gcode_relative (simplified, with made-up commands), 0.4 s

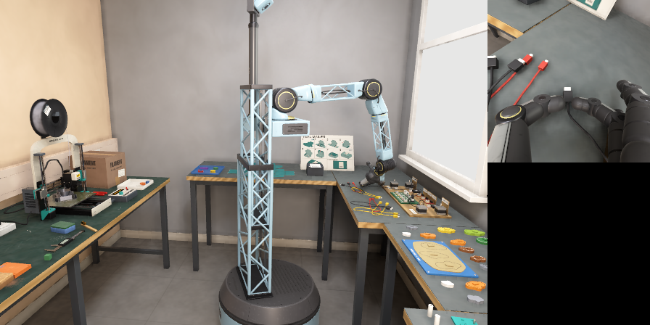R 720 181 14, 7 75 -65, 98 8 20, 10, tips 0 -18 158, 30 95 176, 0 15 161, -30 99 173. Base. Camera -506 -1774 635, 19 96 -21, 98 -19 0

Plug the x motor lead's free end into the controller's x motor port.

G91 G1 X-0.2 Y1.8 Z-0.2 A0.0 B0.0 C0.0 S0.0
